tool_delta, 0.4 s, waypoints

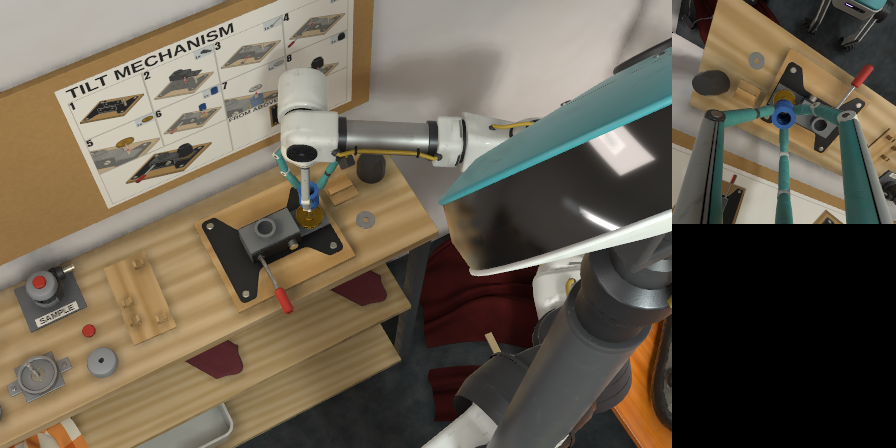R -53 1475 830, 0 100 0, -88 0 -47, 32, tips 0 -23 199, 19 11 199, -19 11 199. Base. Camera 1610, 0 89 46, 100 0 0

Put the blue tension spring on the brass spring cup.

R501500546500500500485t500508497i488492496m512493496 B500500500
